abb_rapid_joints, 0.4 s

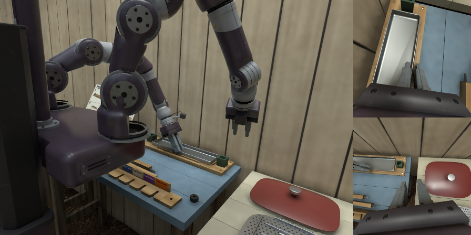R joints 43 12 22 117 73 28 57, 406 -372 1052, 52 13 -84, 24 -97 1, 28. L joints -17 57 21 75 63 35 51, 492 -64 868, 0 -53 -85, -100 1 0, 14. Torso joints 771. Base. Camera -296 -601 1277, 79 56 -26, 59 -81 5
T_ROB_R: MoveAbsJ [42.7,11.6,22.3,117.4,72.6,27.9,57.3], vmax, fine, tool0;
T_ROB_R: g_MoveTo 28.1;
T_ROB_L: MoveAbsJ [-17.2,56.8,20.7,74.9,63.4,34.7,50.9], vmax, fine, tool0;
T_ROB_L: g_MoveTo 14.1;
Set_torso [771.1];
Set_base [0.0,0.0,0.0];

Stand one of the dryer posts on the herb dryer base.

T_ROB_R: MoveAbsJ [31.5,4.9,37.2,121.4,89.6,24.7,32.8], vmax, fine, tool0;
T_ROB_L: MoveAbsJ [-15.2,47.9,21.3,82.6,60.5,35.3,52.0], vmax, fine, tool0;
Set_torso [769.2];
Set_base [0.2,-0.3,0.0];
